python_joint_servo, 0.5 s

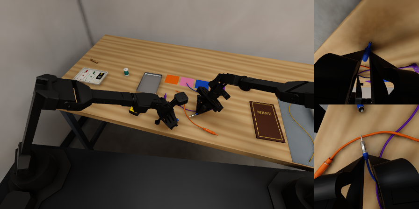R joints 33 34 85 28 63 79, 421 -139 844, -21 36 -91, 87 50 0, 9. L joints 59 34 86 -4 33 1, 359 -12 843, 27 -36 -89, 87 50 6, 12. Camera -129 8 1504, 66 7 -75, 10 -99 0
right.servo_j([0.570, 0.592, 1.489, 0.482, 1.091, 1.384])
right.gripper.move(0.009)
left.servo_j([1.030, 0.594, 1.502, -0.075, 0.584, 0.018])
left.gripper.move(0.012)

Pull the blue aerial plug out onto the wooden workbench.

right.servo_j([0.552, 0.584, 1.546, 0.504, 1.053, 1.346])
right.gripper.move(0.000)
left.servo_j([1.030, 0.596, 1.505, -0.085, 0.568, 0.029])
left.gripper.move(0.001)
